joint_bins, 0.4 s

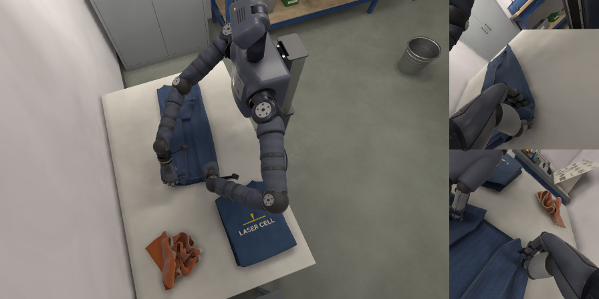R joints 65 -13 -88 45 85 -50 -35, 516 212 818, 0 -7 -100, 7 100 -7, 0, tips 14 51 119, 19 59 126, 3 57 125, -13 51 121, -28 54 109. L joints 63 76 -103 116 113 -38 -80, 318 242 816, 0 -7 -100, 6 100 -7, 22, tips 15 -29 124, 21 -66 126, 4 -67 125, -13 -66 122, -28 -68 109. Torso joints 721. Base. Camera 363 736 2113, -9 -42 -90, -96 28 -4

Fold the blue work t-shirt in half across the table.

128 128 128 128 128 128 128 0 128 128 128 128 128 128 128 128 128 128 128 128 128 128 128 128 127 128 129 126 129 131 0 130 105 118 127 141 123 128 136 125 128 130 128 128 131 128 128 128 128 128
